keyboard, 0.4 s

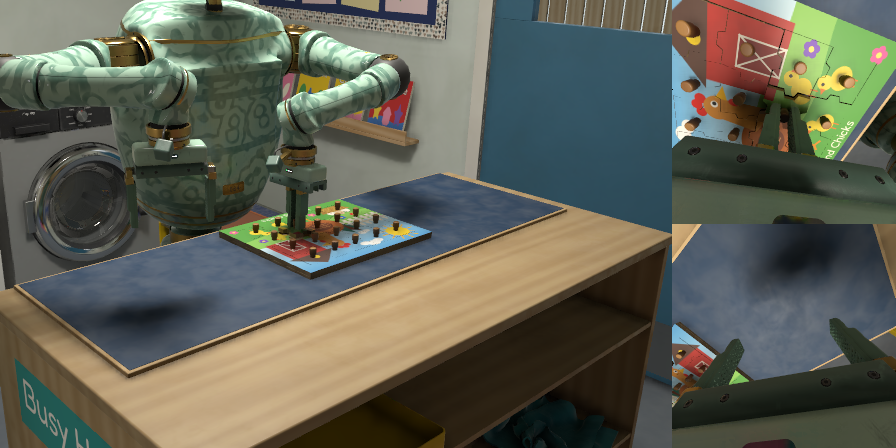R -253 421 1194, 0 100 0, -94 0 -33, 110. L -63 512 1441, -2 100 -2, -74 0 68, 11. Base. Camera 560, 1 34 94, 100 -3 0

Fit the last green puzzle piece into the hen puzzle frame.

L> f3 w1 x11
